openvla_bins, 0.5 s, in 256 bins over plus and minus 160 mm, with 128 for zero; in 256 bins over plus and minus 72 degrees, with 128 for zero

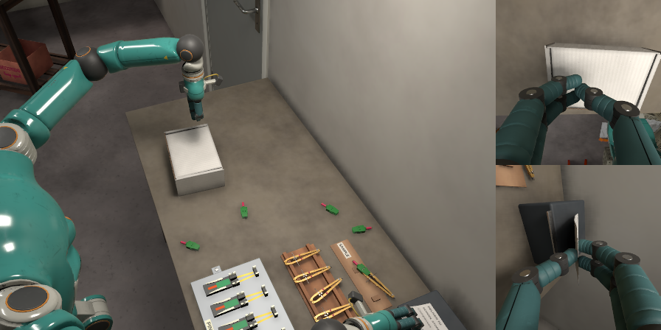R 338 331 874, 83 9 56, 43 -74 -52, 0, tips 0 -8 144, 12 6 146, -12 4 146. L -152 -149 1276, 0 67 74, 28 71 -64, 0, tips 0 4 144, 12 -4 146, -12 -4 146. Base. Camera 986, -1 -69 -72

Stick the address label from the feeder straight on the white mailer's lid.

68 73 145 129 130 127 0 128 128 128 128 128 128 128 128 128 128 128 128 128 128 128 0 128 128 128 128 128 128 128 128 128 128 128 128
